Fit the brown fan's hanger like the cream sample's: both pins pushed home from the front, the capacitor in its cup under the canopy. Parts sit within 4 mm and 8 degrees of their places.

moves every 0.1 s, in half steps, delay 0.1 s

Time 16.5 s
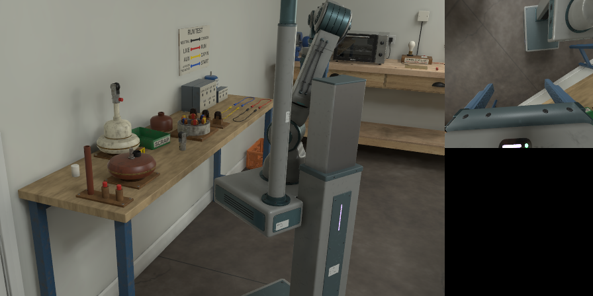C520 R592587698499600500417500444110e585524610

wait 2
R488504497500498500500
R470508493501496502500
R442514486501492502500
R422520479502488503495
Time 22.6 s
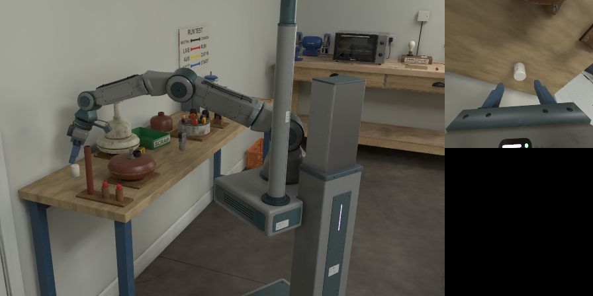C520 R364653638466594495513500401065e468579622

R502536496
R502538496
R502534496
R500524497
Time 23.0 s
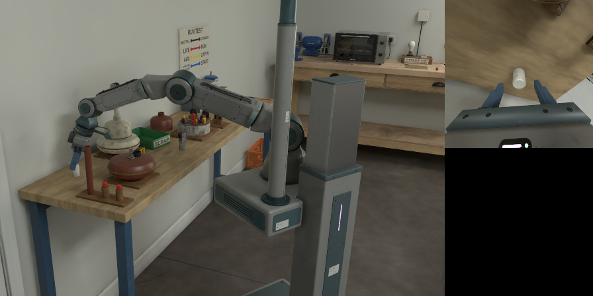C520 R364660637466594495513500401065e467580622

R502512499
R500504500
hold
R500500500500500500476
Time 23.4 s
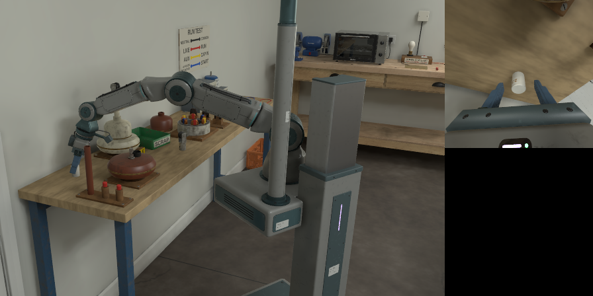C520 R364663637466594495513500401065e466582622

hold
hold
hold
R500500500500500500460
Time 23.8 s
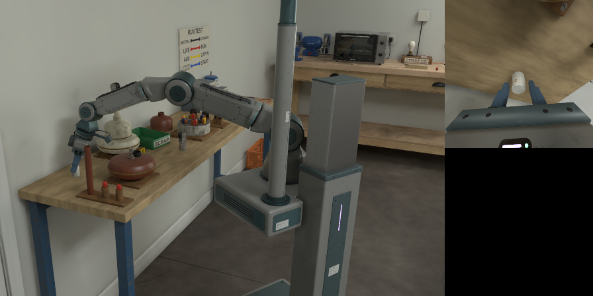C520 R364663637466594495513500401041e466582622

hold
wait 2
R501496502
R501482502
R503464500
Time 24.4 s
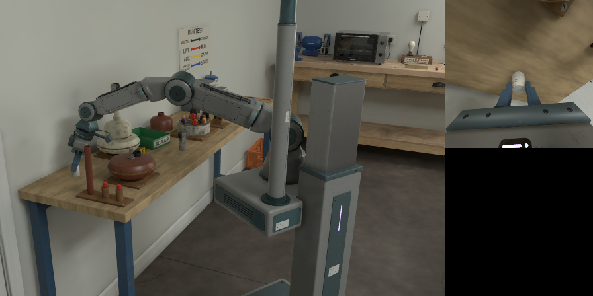C520 R364662637466594495513500401027e466582622

R517442500500496500500
R536430501500490497500
R565430503501484494500
R586444505501478492500
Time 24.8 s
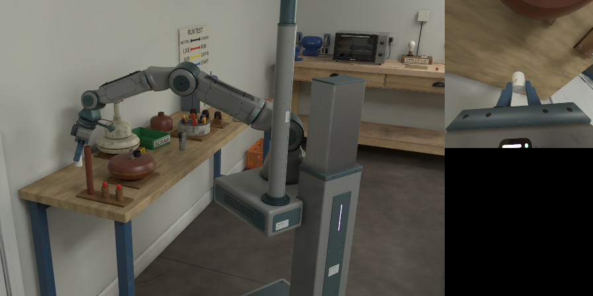C520 R369651637467594494518500402027e470573622

R599452505503474490500e560410503
R602456506503472490500e561418501
R604456504503472490500
R605456506503474490500
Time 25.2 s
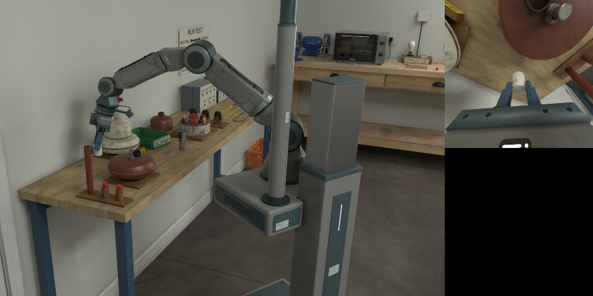C520 R389641638474596491535501406027e482555622

R603456507503474490500
R600458507504474489500
R594464504503474490500
R584472504504478492500
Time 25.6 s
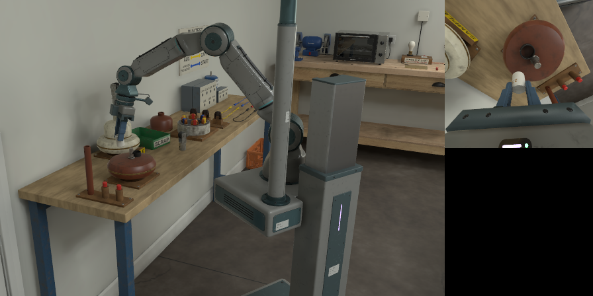C520 R409632639481598490552501414027e496541623

R564498505504484495500
R542522503502488496500
R521536502
R507534502
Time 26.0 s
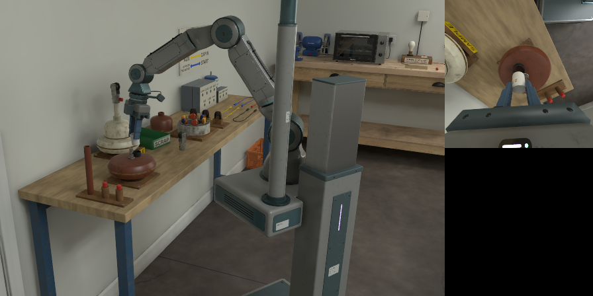C520 R421633640486598489561500421027e504535624

R500520500
R500508500
hold
hold
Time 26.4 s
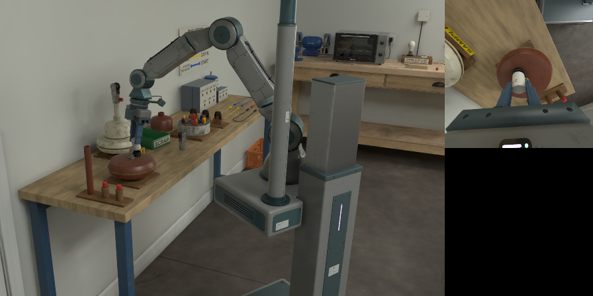C520 R421637640486598489561500421027e503536624

R499504498
R496510498
R494514495
R494514495500500503500
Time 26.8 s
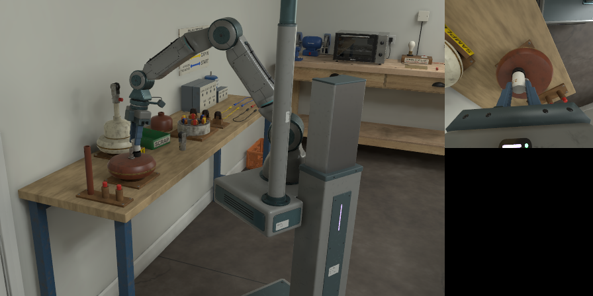C520 R421638640486598489561500421027e502536624

R498510497494500509500
R504506502488500517500
R502506503484500519500
R502510503488500517500
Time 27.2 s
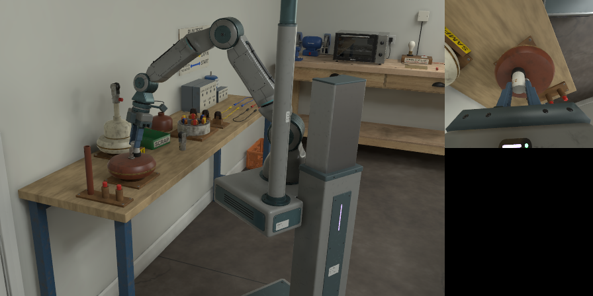C520 R421640639478596484561501421027e503536627

R501514502493498510500
R501516502
R500514500
hold
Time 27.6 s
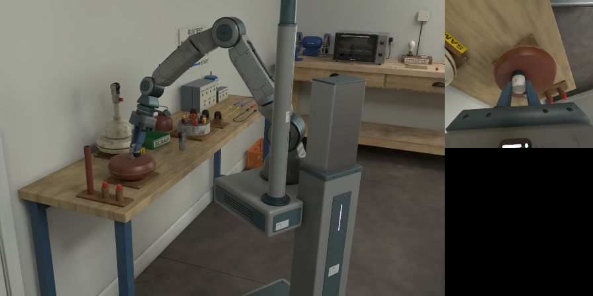C520 R421643640473594479561501421027e505536631

hold
R500504500500500500511
Re498500494
hold
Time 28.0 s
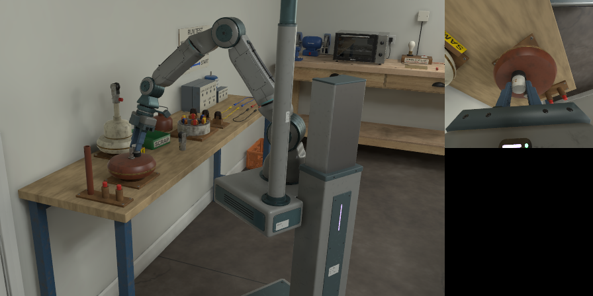C520 R421643640472594479561501421038e505536631

hold
R501492502
R501480502
R499460498
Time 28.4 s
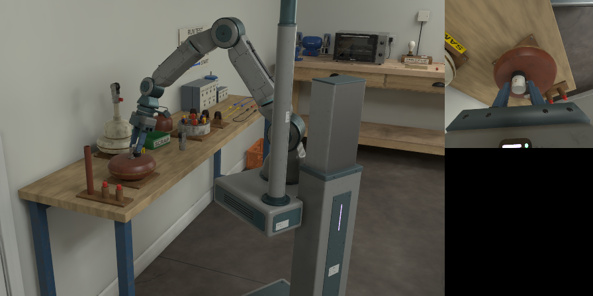C520 R421643640472594479561501421038e505536631

R498438494
R489436478504496495504
R475448457507492490500
R461470435512488483505
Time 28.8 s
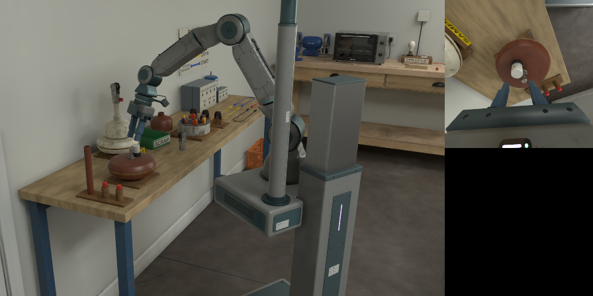C520 R420631637475595480563501422042e508533628

R451488419516484481500
R445498411518482481505
R444502409520482480500
R446504413520484483503
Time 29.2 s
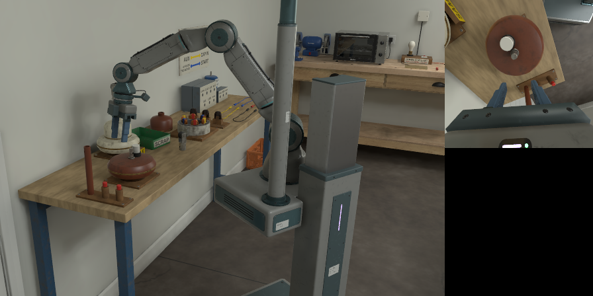C520 R410629620489599489571500430052e499538619

R448512419516486485500e437556443
R454520429511490492500
R458530441508492494500
R466534455
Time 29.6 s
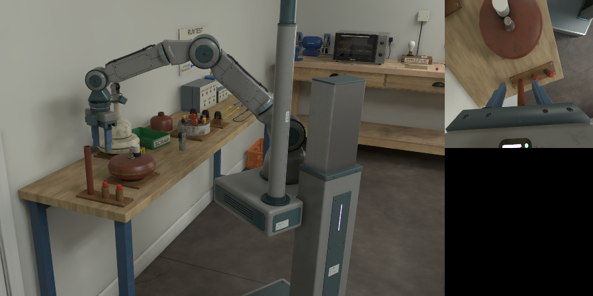C520 R400632604499600499577500436055e486549608

R469538463
R475534471
R484524479
R492514489
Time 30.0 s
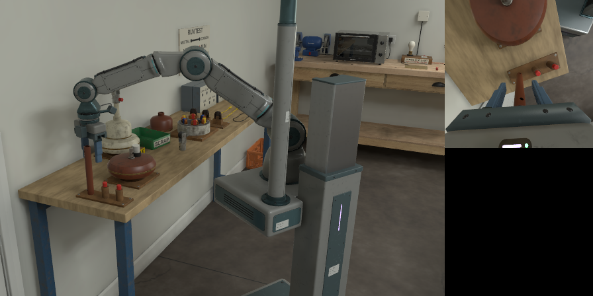C520 R394639597500600500578500437055e479557604

hold
hold
hold
R496504495
R492510489
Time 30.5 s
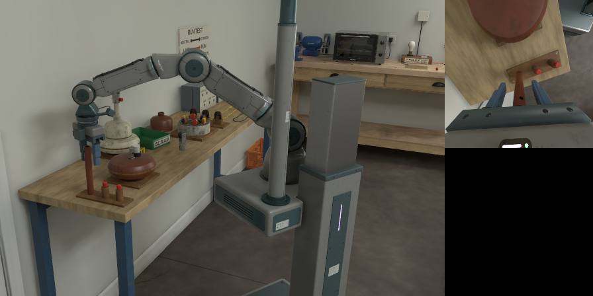C520 R393640596500600500578500437055e478559603

R490514487
R492514489
hold
hold
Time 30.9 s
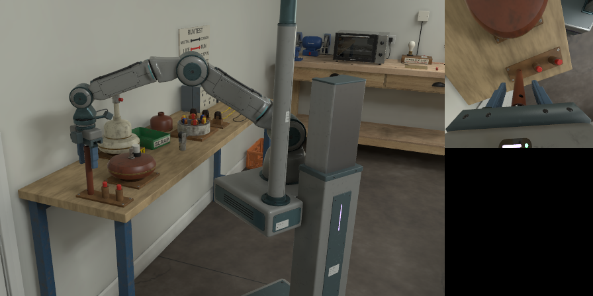C520 R391642594500600500578500437055e476562602

R500500500
R500500500500500500479
hold
hold
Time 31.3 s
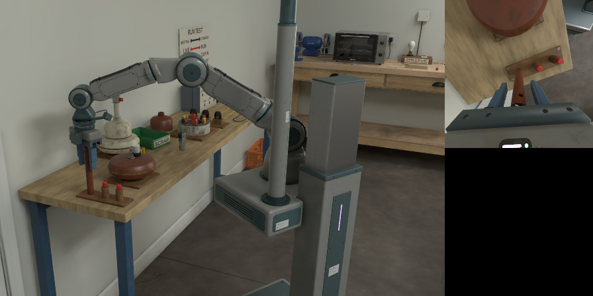C520 R391643594500600500578500437036e476562602

hold
R501500502500500500466
hold
hold
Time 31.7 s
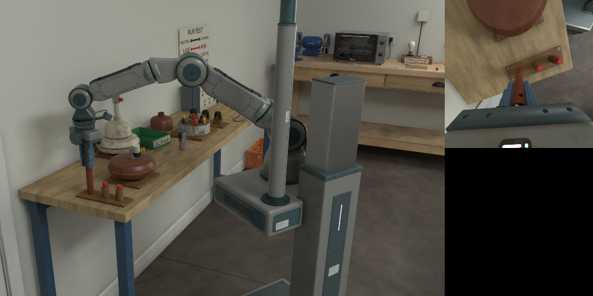C520 R391643594500600500578500437021e476562602

hold
R501492502
R501480502
R500462500
R500448500
R500438503
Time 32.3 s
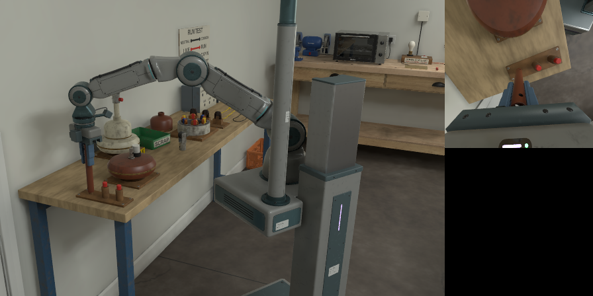C520 R391639594500600500578500437021e477561602

R502434503500502500500
R510434510498508501500
R522434523497516502500
R537440539497524502500
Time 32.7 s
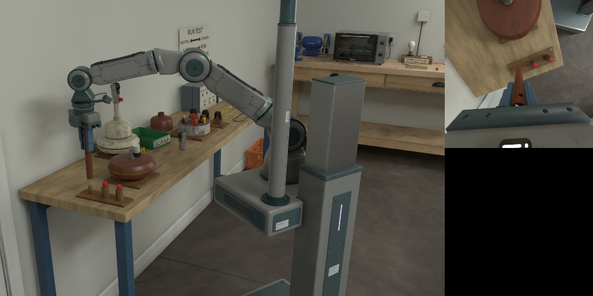C520 R392627595500600500577500436021e479558603

R546452551495532504500
R551466557496536505500
R552470559495538506500
R555470559495538506500e562448513
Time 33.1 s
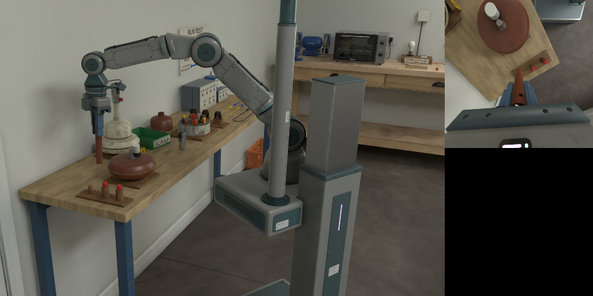C520 R400617604496600497562500421021e489546607

R553470560496538505500e560454510
R552470559498536507500
R550470560498536507500
R552470559498536507500
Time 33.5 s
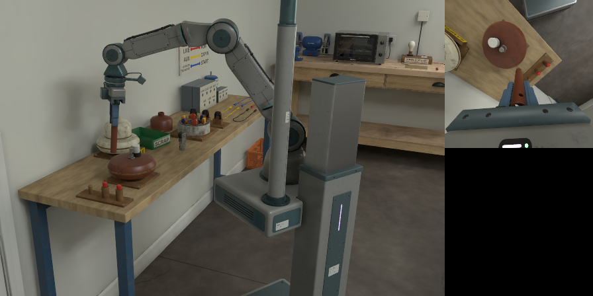C520 R411611616491599496539500408021e502536610

R552470559498538507500
R547480555499536506500
R542500549499530506500
R528520534501520504500
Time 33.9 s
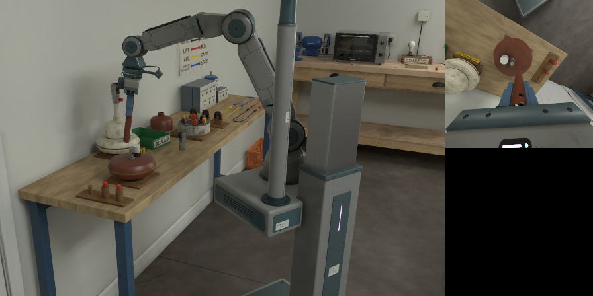C520 R421606628485599498513500401021e514529613

R516530518501510502500
R506526508500504500500
R501516502
hold
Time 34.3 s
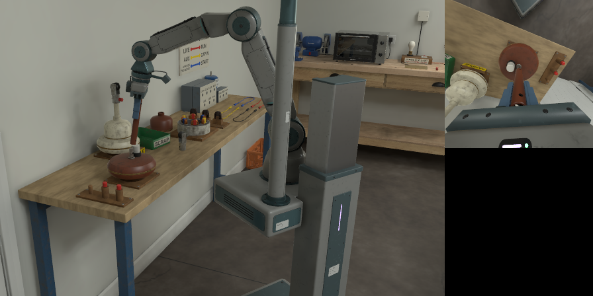C520 R425611633483599499504500400021e516528614

hold
hold
R496506501500502500500
R493514500
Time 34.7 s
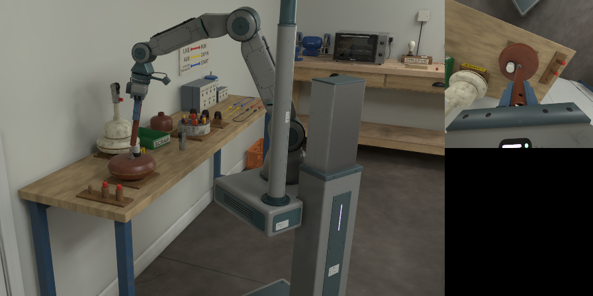C520 R425612633483599499504500400021e516528614

R490518500500502500500
R492512499
R488504501501500492500
R483502500501500482500
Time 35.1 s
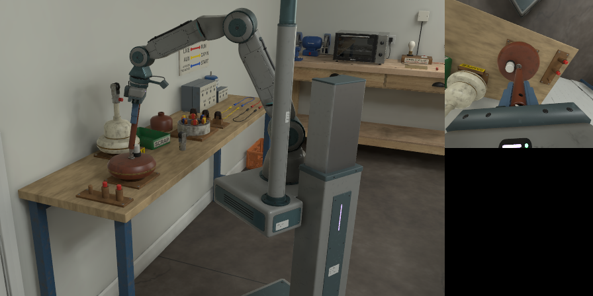C520 R423615633483599499502500400021e514529614

R477506500499500476500
R479508498500502477500
R490512500499500486500
R497518500501500494500
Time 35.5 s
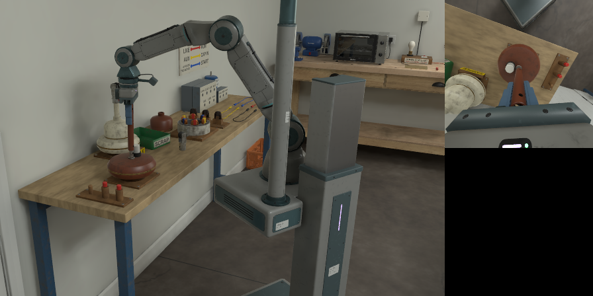C520 R419616633499600500502500400021e503535614

R501524502
R500524500
R500522500
R500516500
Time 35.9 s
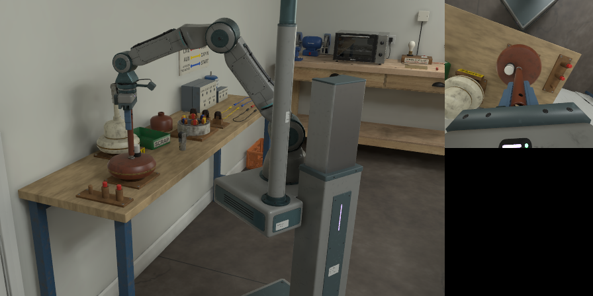C520 R419621633500600500502500400021e500537614

R500510500
hold
hold
R502502499500500500519
hold
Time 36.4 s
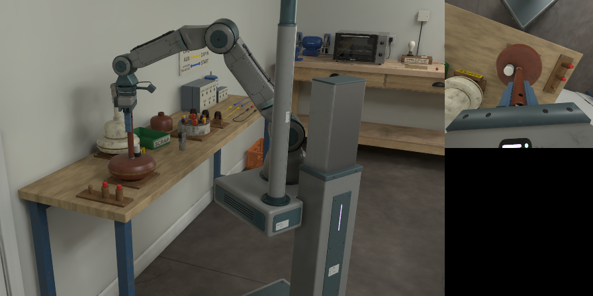C520 R418623633500600500502500400021e500537614

hold
hold
R494496502
R483488500
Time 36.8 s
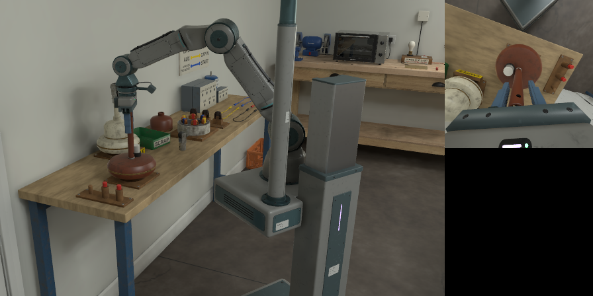C520 R419623633500600500502500400040e500537614

R463478498
R442468493499498498500
R441474485500490493500
R453488471502478486500e442552489
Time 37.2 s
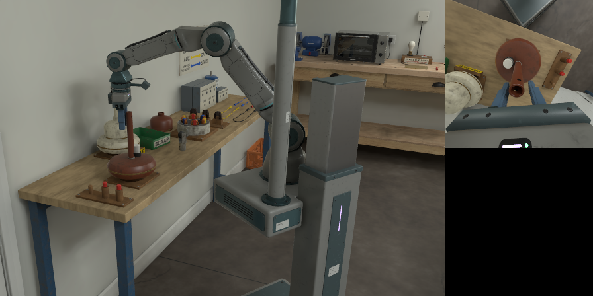C520 R412619632501600500502500400040e495541614

R473506458503470480500e447552480
R489518453504466479500
R501526454504466479500
R506526455506466478500
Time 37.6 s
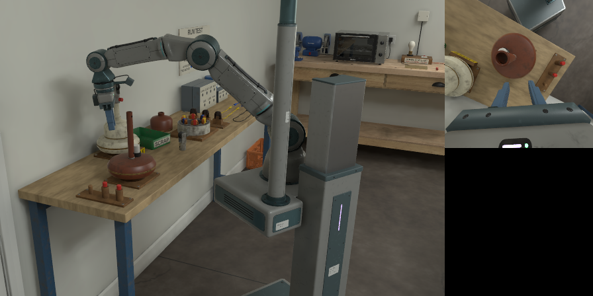C520 R405619625513599503521500402040e484551611

R505526456508468477500
R503526458509468478500
R503526458510466480500
R505526456511466482500
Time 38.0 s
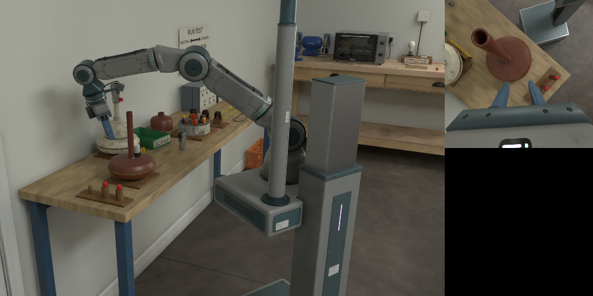C520 R406625616526596512543500410040e478559606

R503526458513466480500
R501526459514466482500
R501526459515466484500
R501524459515466484500
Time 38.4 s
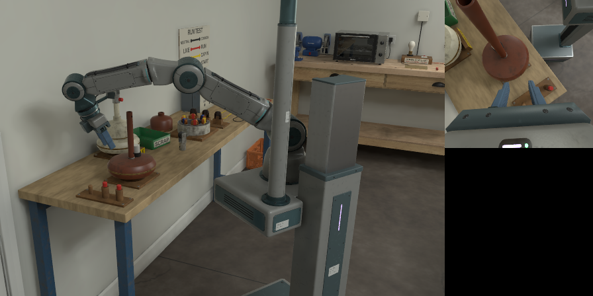C520 R406630607534590528564500423040e474567598

R501524459518466484500
R499526458519466486500
R499528458519466486497
R497534460519468488497
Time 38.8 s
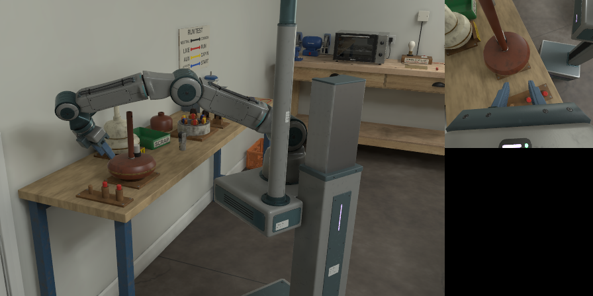C520 R407635599534582547581500441040e472575588

R498546464517470490500
R499558468514474492500
R498562481511482494500
R500554493
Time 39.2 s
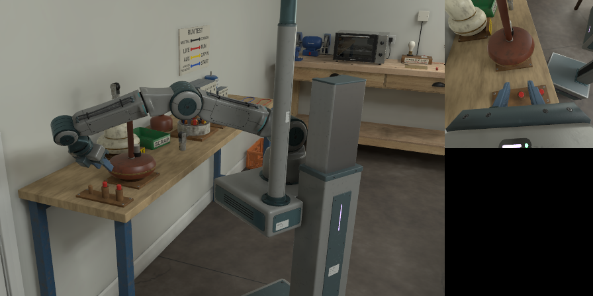C520 R406644591528572563591500459037e472583578

R500536500
R501516502
hold
R500500500
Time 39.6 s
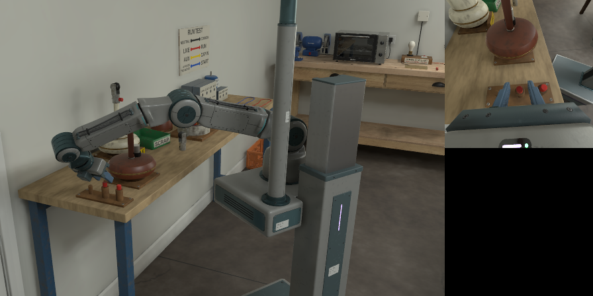C520 R406653590527570566593500462037e471587577

hold
R500500500
R502502499
R502510499
R500516500
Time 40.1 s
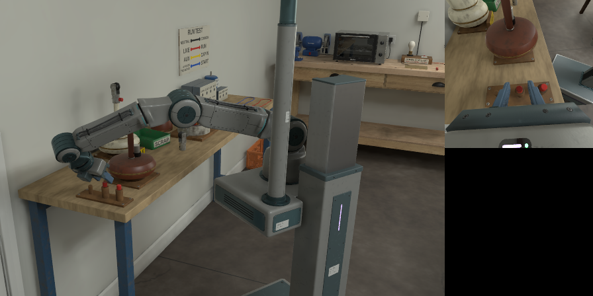C520 R406653590527571565593500462037e471587577

R500518500
R500512500
hold
R501500502
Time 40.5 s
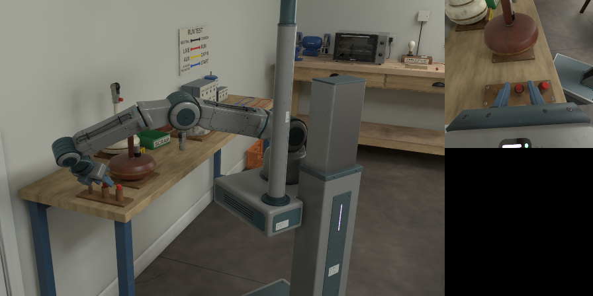C520 R406656590527571565593500462037e471589576

R501498502500500500490
hold
hold
R500500500
R500500500500500500473
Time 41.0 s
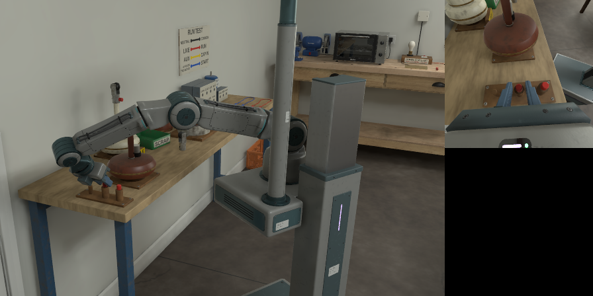C520 R406656590527571565593500462027e471589576

hold
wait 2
R500498500
R500484500
R500468500
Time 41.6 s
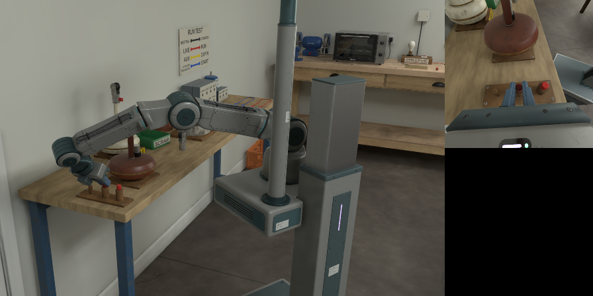C520 R406656590527571565593500462014e471589576

R501452502
R501442502
R504436502498502501500
R508434504495506504500
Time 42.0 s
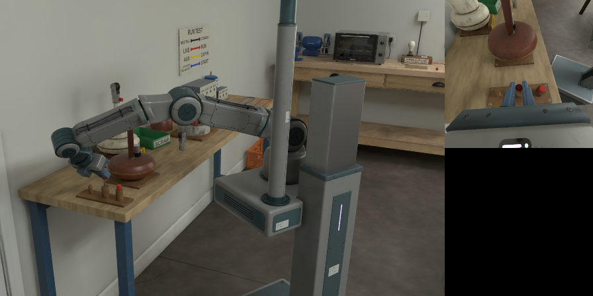C520 R406647590527571565593500462014e472585577

R517444510488516507500
R525458516480524510500
R529476518475528514500
R530488520474528515500
